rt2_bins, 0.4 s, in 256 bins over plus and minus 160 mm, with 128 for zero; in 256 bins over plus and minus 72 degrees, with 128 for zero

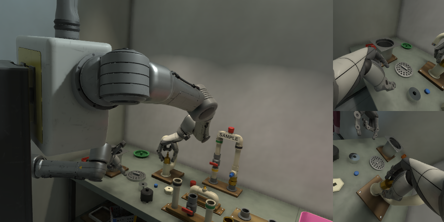R 613 155 106, 7 2 -100, -54 84 -2, 34, tips 14 25 134, 26 76 135, 7 76 135, -11 44 71. L 372 196 91, 63 -8 -77, -12 -99 0, 33, tips 13 -17 134, 16 -85 136, 7 -47 80, -11 -44 71. Base. Camera -202 -706 633, 65 72 -23, 75 -65 9

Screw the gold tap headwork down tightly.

0 128 128 128 128 128 128 173 128 129 128 128 127 128 129 127 128 128 128 128 128 128 128 128 128 128 174 128 128 128 128 128 128 128 128 128 128 128 128 128 128 128
